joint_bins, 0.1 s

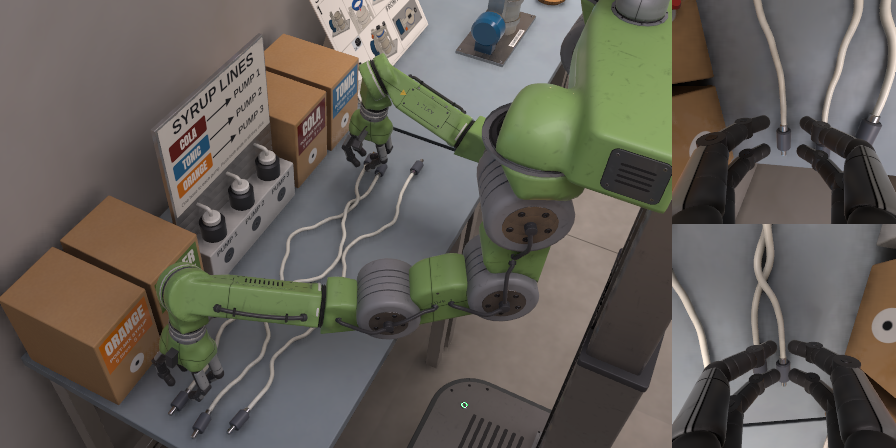R joints 3 -8 44 73 133 125 127, 517 -230 50, 13 -5 -99, 99 9 12, 11, tips 18 -15 145, 18 12 144, -18 12 144, -18 -12 144. L joints 27 1 55 42 143 110 116, 529 433 48, 11 9 -99, -99 3 -11, 32, tips 18 25 146, 18 -23 146, -18 -23 146, -18 23 146. Torso joints 786. Base. Camera -29 907 1198, 33 -59 -74, -88 -48 0

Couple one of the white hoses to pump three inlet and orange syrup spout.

126 133 127 121 124 132 128 0 128 115 135 128 145 137 128 145 137 128 111 137 128 136 124 121 126 130 126 77 128 128 128 128 128 128 128 128 128 128 128 128 128 128 128 128
